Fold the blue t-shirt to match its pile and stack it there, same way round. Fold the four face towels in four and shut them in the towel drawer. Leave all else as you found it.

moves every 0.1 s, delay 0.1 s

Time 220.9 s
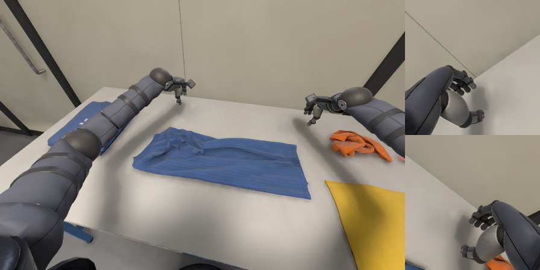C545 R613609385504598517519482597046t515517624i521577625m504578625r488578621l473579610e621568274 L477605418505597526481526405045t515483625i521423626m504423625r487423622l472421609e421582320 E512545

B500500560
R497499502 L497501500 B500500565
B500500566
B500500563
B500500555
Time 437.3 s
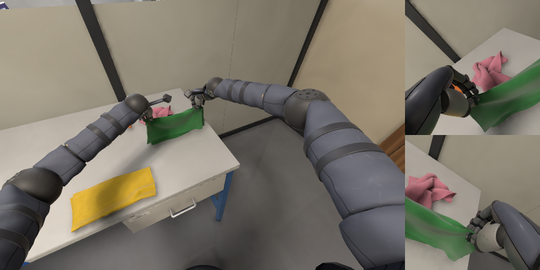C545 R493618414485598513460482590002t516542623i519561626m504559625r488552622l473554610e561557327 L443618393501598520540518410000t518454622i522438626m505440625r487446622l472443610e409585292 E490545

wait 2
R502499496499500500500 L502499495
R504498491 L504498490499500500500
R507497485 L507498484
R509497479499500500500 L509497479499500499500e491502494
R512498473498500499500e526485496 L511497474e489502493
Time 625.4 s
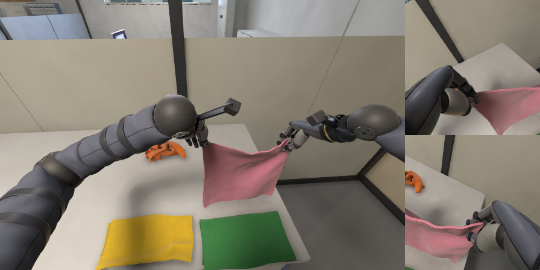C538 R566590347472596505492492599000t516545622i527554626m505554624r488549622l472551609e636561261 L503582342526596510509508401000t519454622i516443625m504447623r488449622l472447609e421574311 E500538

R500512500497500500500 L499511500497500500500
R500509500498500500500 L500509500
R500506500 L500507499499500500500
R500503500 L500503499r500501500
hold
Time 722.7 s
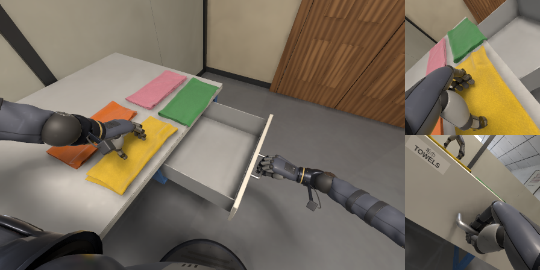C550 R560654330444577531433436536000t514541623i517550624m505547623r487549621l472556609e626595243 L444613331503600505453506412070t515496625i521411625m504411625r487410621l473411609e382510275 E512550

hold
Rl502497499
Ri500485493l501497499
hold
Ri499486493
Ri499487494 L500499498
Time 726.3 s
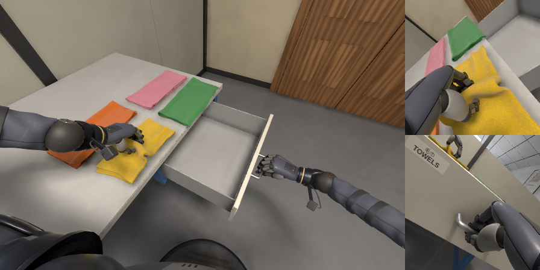C550 R560654330444577531433436537000t515541624i521550625m505545623r487548622l474557608e626595243 L444616331504600507454508412010t517458619i521435624m504431624r487430622l473428609e380515275 E512550

Rt507528487 Lt501487495i500511498m500507499r500505500l500505500
Lt501488495l500504500
Lt501485494i499511497m500507499r500504500l500504500
Lt501486494r500503500l500503500
L499500499501500500500t502483492i500513496m501508498r500503500l500503500
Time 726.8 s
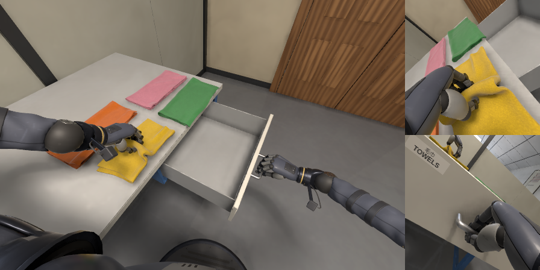C550 R560654330444577531433436537000t516540624i520550626m506545623r488548622l474557608e626595243 L444616331504600507454508412007t517457620i520436624m504434624r487436622l472434609e379516275 E512550

L499499499
Lt502481492i500514496m500508498r500502500
L500500499500500499500i499514495m500508497l500501500
Lt502480491i499515495m500509497r500502500l500502500
L500499500501500500500i499516495r500502500
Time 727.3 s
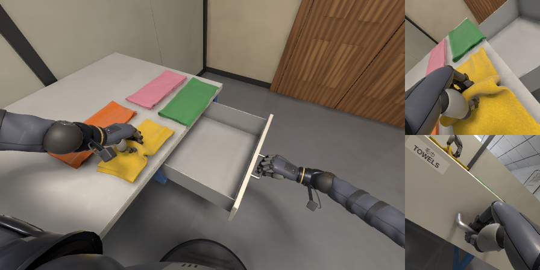C550 R560654330444577531433436537000t516540624i520550626m506545623r488548622l474557608e626595243 L444615331505600508454510412006t517457621i521436625m504435625r487439622l472437609e378517274 E512550

Lt502480490
Lm500510497l500501500
Lr500501500
L499499499t502479490i500517494l500501500
Rt507528487i499478489r501497498l501500500 Lr500502500
Lm501510496l500501500
Lt502478489
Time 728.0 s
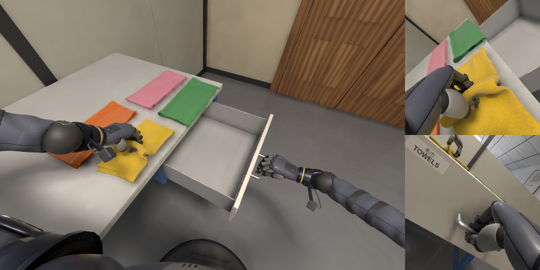C550 R560654330444577531433436537000t516540624i520550625m506545623r488548621l474557608e626595243 L444615331505599509454510412006t517457621i521436625m503436625r487441622l472439609e378517273 E512550

L500499499
Rt508529486i499478488l498502501
Rl500502501
Rl499502501
Rl499500500
Ri499479489
Rl500499500 Le497505498
Le492511494
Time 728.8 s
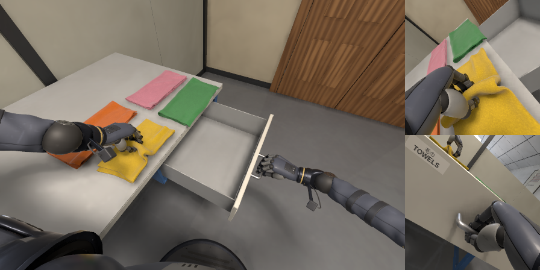C550 R560654330444577531433436537000t516540624i520549625m506545623r488548621l472559609e626595243 L444615331505599509454510412005t517457621i521436625m504436625r487442622l472440609e378517273 E512550

Le490515492
Rl500499500 Le490516492
Le490517492
Rl500499500 Le490518491
Rl500499500 Le491519491
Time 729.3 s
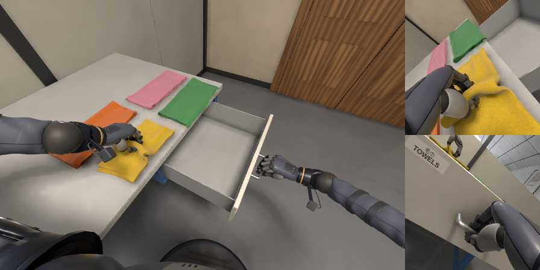C550 R560654330444577531433436537000t516540624i520549625m506545623r488548621l472558609e626595243 L444615331505599509454510412005t517457621i521436625m504436625r487442622l472440609e373524269 E512550

Rr500498499l501498500 Le492519492
Le492518492
Rl502498499 Le494518493
Le495516494
Le496514495
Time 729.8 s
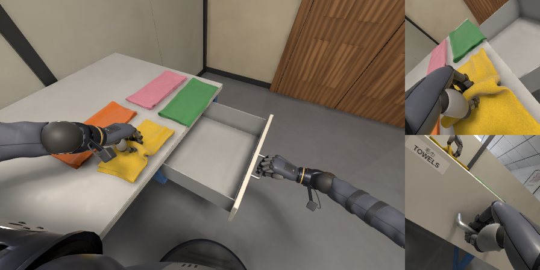C550 R560654330444577531433436537000t516540624i520549625m506545623r488548621l473557609e626595243 L444615331505599509454510412005t517457621i521436625m504436625r487442622l472440609e369534265 E512550

Rl501500500 Li499518494e496515494
Le497514495
L500498500
L500495500l500501500
L500491499m501510496
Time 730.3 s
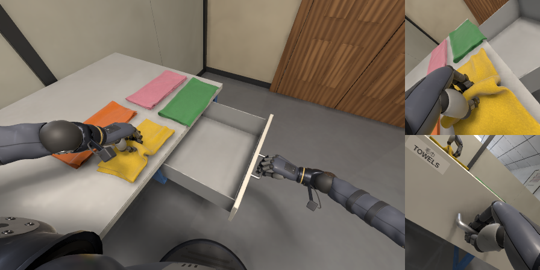C550 R560654330444577531433436537000t516540624i520549625m506545623r488548621l474557609e626595243 L444614331505599509454510412005t517457621i520437626m504436625r487442622l472440609e367541262 E512550

L500488499499500500500
L500484499
L499481500499500500500e500494494
L500480500499500501500m500510496e500495496
L500480499499500501500e501492496
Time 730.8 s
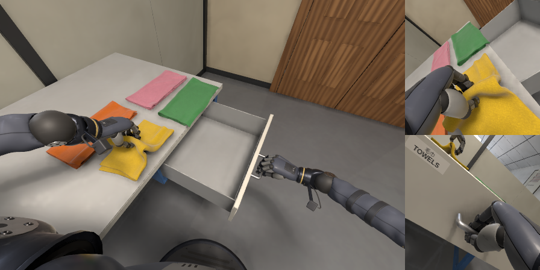C550 R560654330444577531433436537000t516540624i520549625m506545623r488548621l474557609e626595243 L444607331505600508454509412005t517457621i520437626m504437625r487442622l472441609e368537260 E512550

L500480499e501492495
L500479499499500500500r500501500
L500480499t502477489
L500480500499500501500
L500480501499500501500
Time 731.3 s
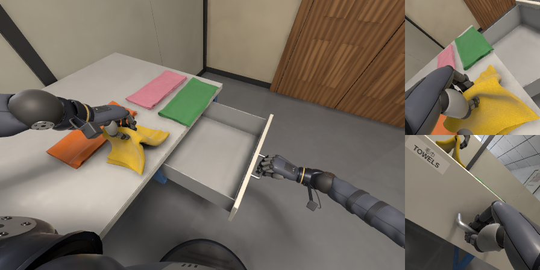C550 R560654330444577531433436537000t516540624i520549625m506545623r488548621l474557609e626595243 L444597331504600506453507412005t517457622i520437626m504437625r487442622l472441609e368533258 E512550

Rt508529486 L500480501499500500500
L500480500499500500500i500519493m501511496
L500480500
L501482501499500500500r500501499
L500484501l500501500
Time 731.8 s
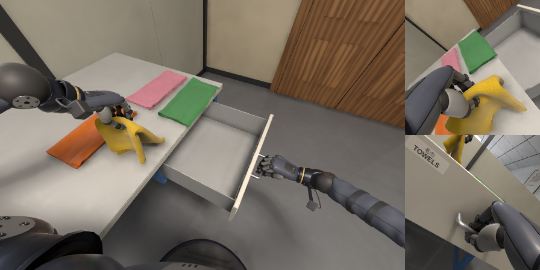C550 R560654330444577531433436537000t516540624i520549625m506545623r488548621l474557609e626595243 L444586332503600504453505412005t517457622i521436626m504437626r487443622l472441609e368533258 E512550

L500488500
L500491499500500501500
L500495499
hold
hold
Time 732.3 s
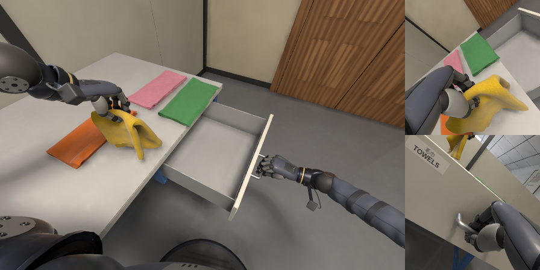C550 R560654330444577531433436537000t516540624i520549625m506545623r488548621l474557609e626595243 L444580332502600503453504412005t518457622i522436626m504437626r487443621l472442609e368534259 E512550

hold
hold
hold
hold
hold
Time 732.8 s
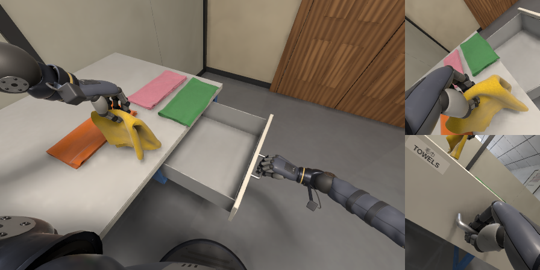C550 R560654330444577531433436537000t516540624i520549625m506545623r488548621l474557609e626595243 L444580332502600503453504412005t518457622i522436626m504437626r487443621l472442609e368534259 E512550

hold
hold
hold
hold
hold
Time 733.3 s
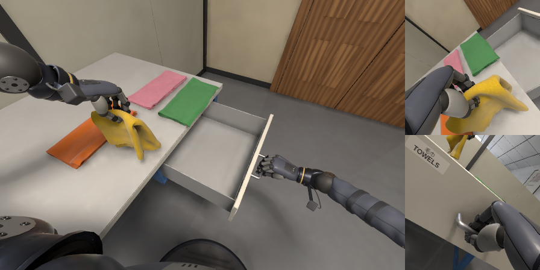C550 R560654330444577531433436537000t516540624i520549625m506545623r488548621l474557609e626595243 L444580332502600503453503412005t518457622i522436626m504437626r487443621l472442609e368534259 E512550

hold
hold
Rt509530485
hold
hold
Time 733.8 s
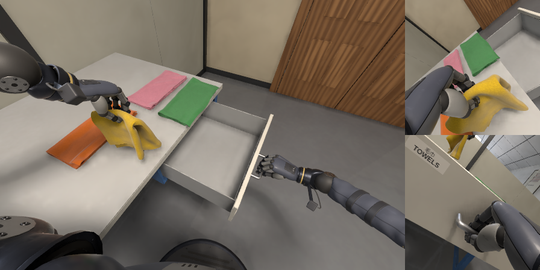C550 R560654330444577531433436537000t516540624i520549625m506545623r488548621l474557609e626595243 L444580332502600503453503412005t518457622i522436626m504437626r487443621l472442609e368534259 E512550

hold
hold
Rt508530485
hold
hold
Le499507502
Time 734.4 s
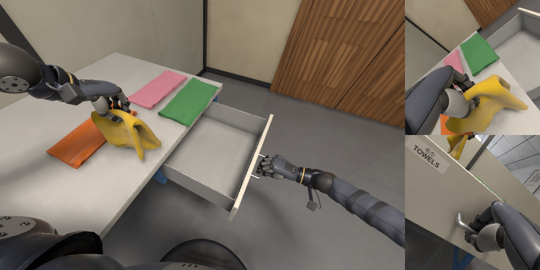C550 R560654330444577531433436537000t516540624i520549625m506545623r488548621l474557609e626595243 L444580332502600503453504412005t518457622i522436626m504437626r487443621l472442609e368534259 E512550

Le498513504
Le498513504
L500499500e499514506
L503497499e499520510
L506494499499500500500e501524517
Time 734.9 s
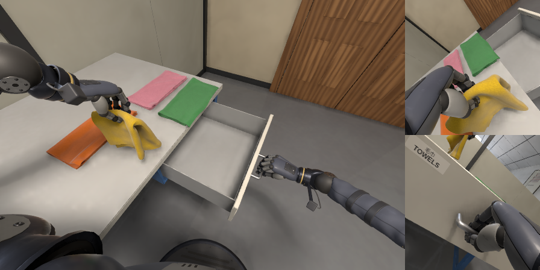C550 R560654330444577531433436537000t516540624i520549625m506545623r488548621l474557609e626595243 L444580332502600503453503412005t518457622i522436626m504437626r487443621l472442609e367540261 E512550

L509490499e504534528
L512488500498500501500e510547540
L516489500e522553552
L521491500498500501500
L525494499t501476488
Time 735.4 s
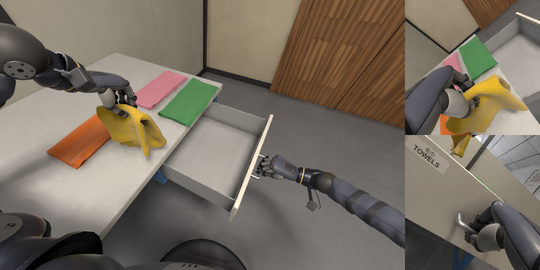C550 R560654330444577531433436537000t516540624i520549625m506545623r488548621l474557609e626595243 L451575332501600500453501412005t518457622i522437626m504437626r487443621l472442609e372561278 E512550

L527497499499500502500
L528499499
L527499500499500501500e525502531
L527499499e520494525
L527499499e519492522
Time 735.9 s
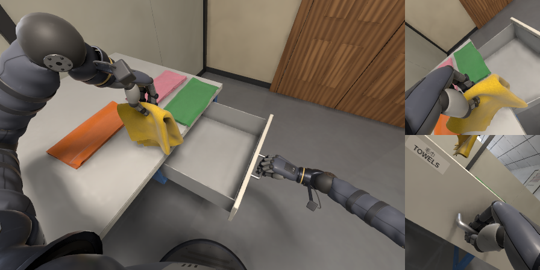C550 R560654330444577531433436537000t516540624i520549625m506545623r488548621l474557609e626595243 L466574332499600498454498411005t518457622i522437626m504437626r487443621l472442609e387570300 E512550

L526499499e517490519
Rr501497499 L526499499499500500500e519488519
L526499498e518488518
Rl501499499 L526500498e518487516
Rr500498499 L526500498e518488515
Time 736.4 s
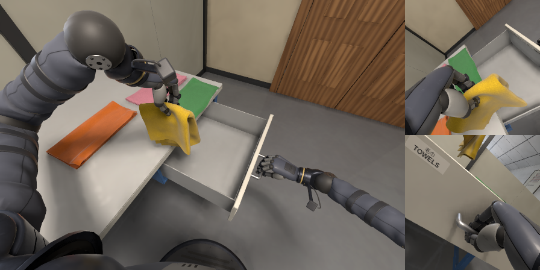C550 R560654330444577531433436537000t516540624i520549625m506544623r488548621l474557609e626595243 L480574332499600497454496412005t518457622i522437626m504437626r487443621l472442609e398564312 E512550

Rl501500500 L526500497e523493516
Rl501501500 L526503496r500501500e524498515
Rr500497499 L525507495e520497512
Rt509530485l499501500 L523510495e516493509
L522513495e516496508
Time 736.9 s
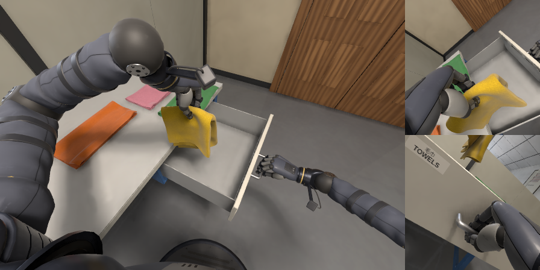C550 R560654330444577531433436537000t516540624i520549625m506544623r488548622l474558609e626595243 L495576331499600497453496412005t518457622i522437626m504437626r487444621l472442609e409560320 E512550

Rr501496498l499501500 L521515495
Rr501495498 L520516496
L518517496
Rr501496498 L516519496
L514521496
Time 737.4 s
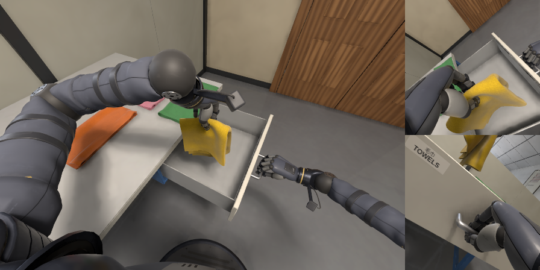C550 R560654330444577531433436537000t516540624i520549625m506544623r488547622l472559609e626595243 L506585329499600497454497412005t518457622i522437626m504437626r487444621l472442609e419562324 E512550

L511523497
L505525498
L501526498
L500526499
L500526499
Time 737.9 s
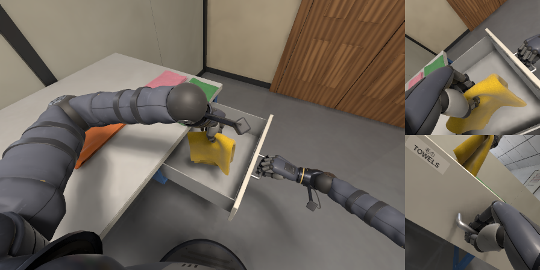C550 R560654330444577531433436537000t516540624i520549625m506544623r488547621l473559609e626595243 L510599328499600497453497412005t518457622i522437626m504437626r487444621l472442609e422570324 E512550

L499525499
L499525499
L500522499
L500518499e497506497
L500513499
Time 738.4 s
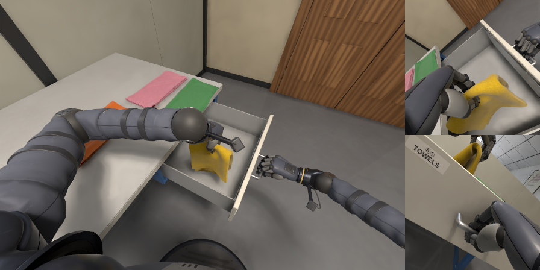C550 R560654330444577531433436537000t516540624i520549625m506544623r488547621l473559609e626595243 L510613328499600497453497412005t518457622i522437626m504437626r487444621l472442609e420577321 E512550

L499509500
hold
hold
L500499499
hold
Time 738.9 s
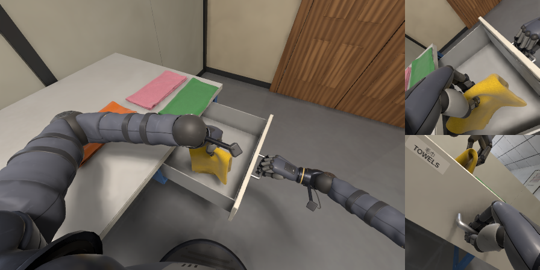C550 R560654330444577531433436537000t516540624i520549625m506544623r488547621l473559609e626595243 L510616328499600497454497412005t518457622i522437626m504437626r487444621l472442609e419579320 E512550

hold
hold
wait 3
L499500497
L497500495499500500500
L496501493499500501500
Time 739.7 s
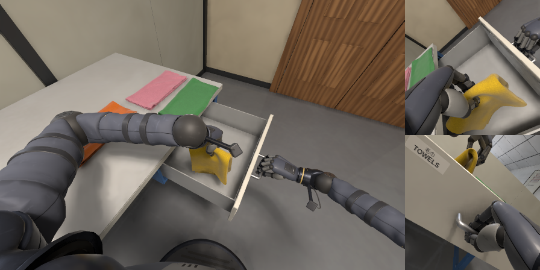C550 R560654330444577531433436537000t516540624i520549625m506544623r488547621l473559609e626595243 L510616328499600497453497412005t518457622i522437626m504437626r487444621l472442609e419579320 E512550

L495502491499500501500
L494505488498500501500
L493507487498500501500
L494509488498500501500
L495511489498500501500
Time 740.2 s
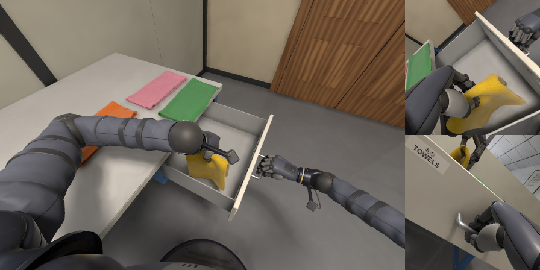C550 R560654330444577531433436537000t516540624i520549625m506544623r488547621l473559609e626595243 L507619322497600494454493412005t518457622i522437626m504437626r487444621l472442609e417580319 E512550

L496513491498500501500
L497514494
L499515499499500501500
L501514503
L504510507499501500500
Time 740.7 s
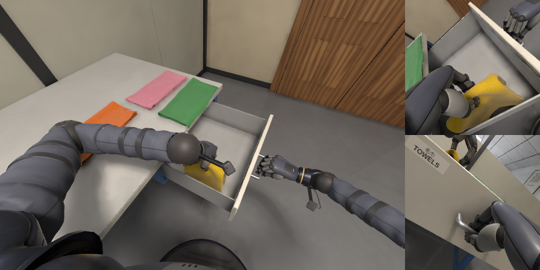C550 R560654330444577531433436537000t516540624i520549625m506544623r488547621l473559609e626595243 L505626319495599491454490412005t518457622i522437626m504437626r487444621l472442609e416584316 E512550

L506507511499500500500
L507505513499500501500
L508504514e507497505
L508503514499500500500
L507503514
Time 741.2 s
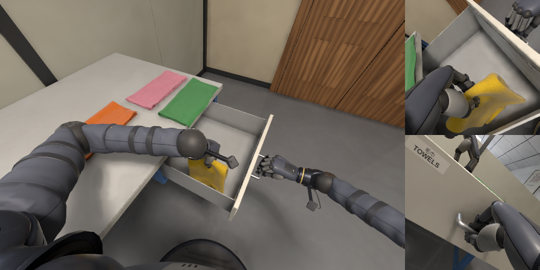C550 R560654330444577531433436537000t516540624i520549625m506544623r488547621l473559609e626595243 L508630325494599489454487412005t518457622i522437626m504437626r487444621l472442609e419585317 E512550

L507502514
L508503514500500500500
L507505513499500501500
L507506513
Rt509530485 L507507513499500500500
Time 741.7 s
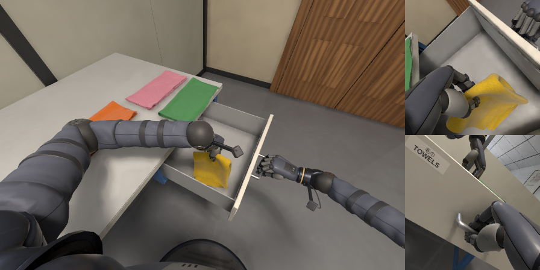C550 R560654330444577531433436537000t516540624i520549625m506544623r488547621l473559609e626595243 L512633333493599487454485413005t518457622i522437626m504438626r487444621l472442609e423585319 E512550

L506508512
L506510510499500501500
L505510510499500501500
L505509509499500501500
L504508507499500500500
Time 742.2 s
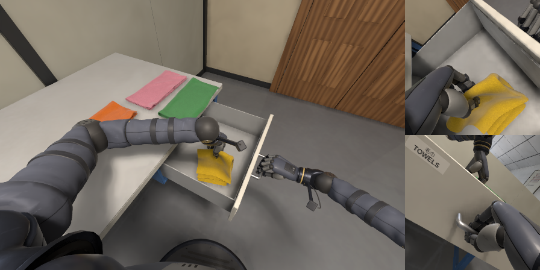C550 R560654330444577531433436537000t517540624i520549625m506544623r488547621l473559609e626595243 L516638340492598485454483413005t518457622i522437626m504438626r487444621l472442609e427586320 E512550

L502506504499500500500
L501504503
hold
hold
hold
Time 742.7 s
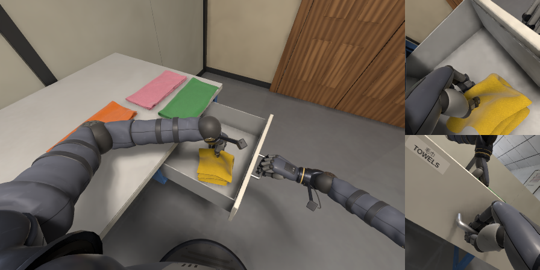C550 R560654330444577531433436537000t517540624i520549625m506544623r488547621l473559609e626595243 L517641342491598483454481413005t518458622i522437626m504438626r487444621l472442609e429587320 E512550

hold
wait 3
L501501501
L502502502
Ri499479490 L502504503499500501500
L502506505
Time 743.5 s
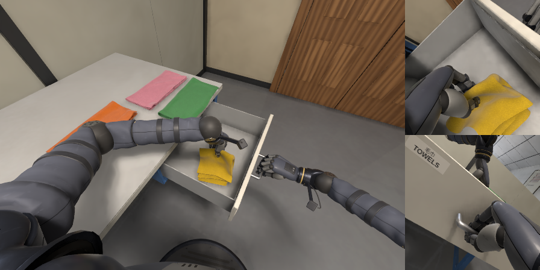C550 R560654330444577531433436537000t517540624i520549625m506544623r488547621l473559609e626595243 L518642343491598483454481413005t518458622i522437626m504438626r487444621l472442609e430587320 E512550

L503507507499500500500e506499502
Rt509530485i499478489 L504508507499500500500
L505509508499500501500
L504510508499500501500
L504509508499500501500
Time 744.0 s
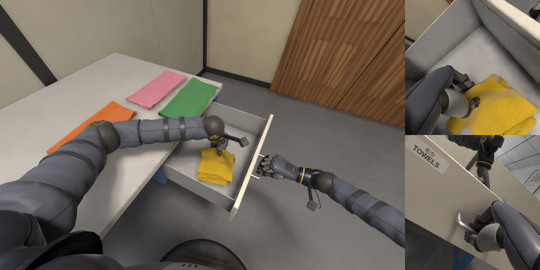C550 R560654330444577531433436537000t517540624i520550625m506544623r488547621l473559609e626595243 L520647347490598481454478414005t518458622i522437625m504438626r487444621l472442609e433588320 E512550

L504509507498500500500
L504510507498500501500
L504510508
L505509507499500501500
L504509507498500501500
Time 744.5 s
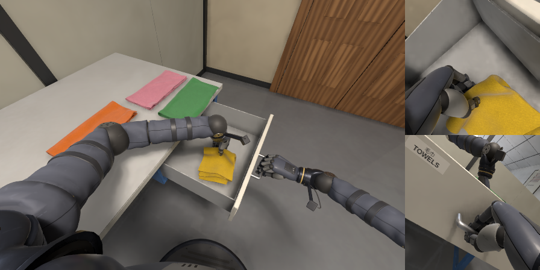C550 R560654330444577531433436537000t517540624i520550625m506544623r488547621l473559609e626595243 L522652352488597478455475415005t518458622i522437625m504438626r487444621l472442609e438589320 E512550

L504508506498500501500
L503507505
L502505504499500500500
L501503503
L500501501
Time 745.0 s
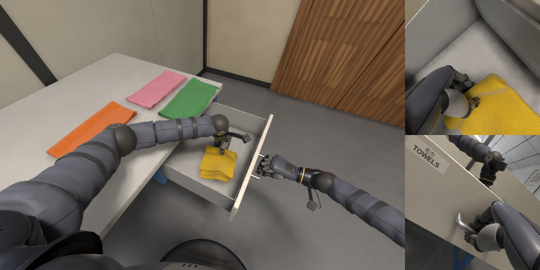C550 R560654330444577531433436537000t517540624i520550625m506544623r488547621l473559609e626595243 L524656355487596474455471415005t518458622i522437625m504438626r487444621l472442609e443590320 E512550

hold
hold
L501501502501500500500t501480491i499515495m500509497
L502502504t500483492i499514495m500508497
L503502504502500499500t499489496i499511497m500506498r500499500l500499500
L502502504503500498500t498502500i499504499m500502499r500495500l500495500
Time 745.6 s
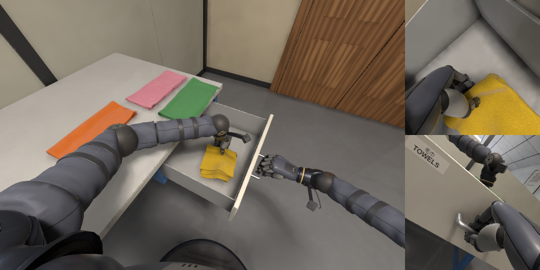C550 R560654330444577531433436537000t517540624i520550625m506544623r488547621l473559609e626595243 L525657356487596475455472415006t518458623i522437625m504438626r487444621l472442609e444591320 E512550

L502502504t498512502i500498500m500497500r500491500l500491500
L502502504502500499500t498511501i500500499m500499499r500494500l500494500
L503501504503500499500t498515501i500494500m500494499r500492500l500492500
L502500504503500499500t498509500i500497500m500498499r500497500l500497500
L502499504502500498500t499513500i500493500m500493500r500493500l500493500
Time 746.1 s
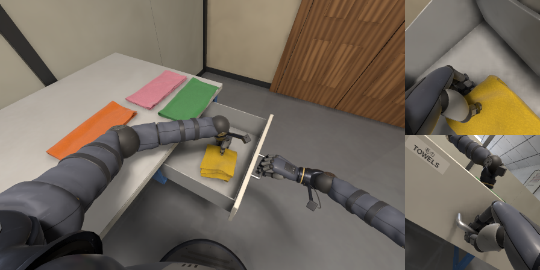C550 R560654330444577531433436537000t517540624i520550625m506544623r488547621l473559609e626595243 L526659359489597479455477414021t515471624i521435625m504435625r487435621l472433609e445592320 E512550

L502499504503500498500t500504500i500497500m500497500r500496500l500496500
L501499504503500499500t501504500i500494500m500493500r500493500l500493500
L501499503503500499500
L502499504503500498500t500504500i500494500m500494500r500494500l500494500
L502500504t500502500
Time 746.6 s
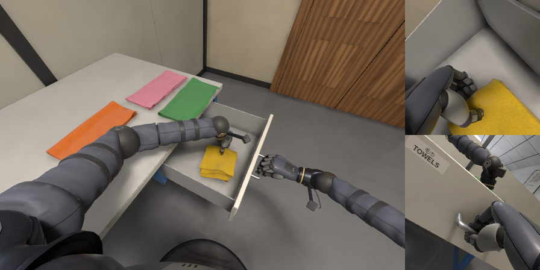C550 R560654330444577531433436537000t517540624i520550625m506544623r488547621l473559609e626595243 L527658361492598484454482413039t515481624i521427625m504426625r487426621l472424609e445592320 E512550

L502499505502500499500t500504500i500495500m500496500r500495500l500496500
L504498505503500499500m500497500l500497500e503497502
L504498505t500504500i500496500m500496500r500496500l500496500
L503498506502500499500t500503500i500497500m500497500l500497500
L503498506502500498500t500504500i500496500m500496500r500497500l500496500
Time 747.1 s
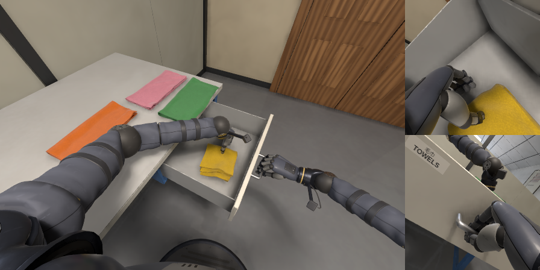C550 R560654330444577531433436537000t517540624i520550625m506544623r488547621l473559609e626595243 L529658364493599488454486413051t515486624i521420625m504420625r487420621l472418610e446591320 E512550

L503496505502500498500t500503500i500497500m500497500r500497500
L502487503503500499500
L501478502503500499500t500502500i500498500m500498500r500497500l500498500
L501473501502500499500
L500473501502500499500t500502500i500498500m500498500r500498500l501498500
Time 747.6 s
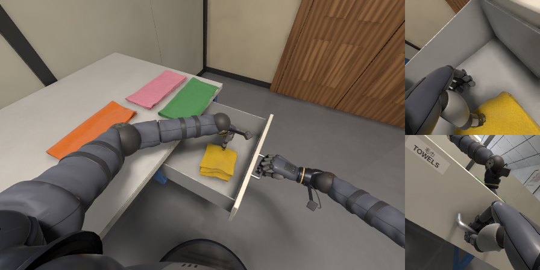C550 R560654330444577531433436537000t517540624i520550625m506544623r488547621l473559609e626595243 L531653367496600492453491412059t515490624i521416625m504416625r487415621l472413609e446590321 E512550

L500473501502500499500
L500475500501500499500e495488505
L500484500501500499500
hold
hold
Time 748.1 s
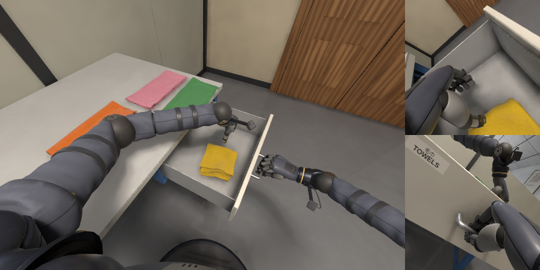C550 R560654330444577531433436537000t517540624i520550625m506544623r488547621l473559609e626595243 L531640368498600495453495412063t515492624i521414625m504414625r487414621l473411609e443585323 E512550

hold
L500494499
L499487498t500501500i500499500m500499500
L498480497501500500500
L497475495501500499500r501499500
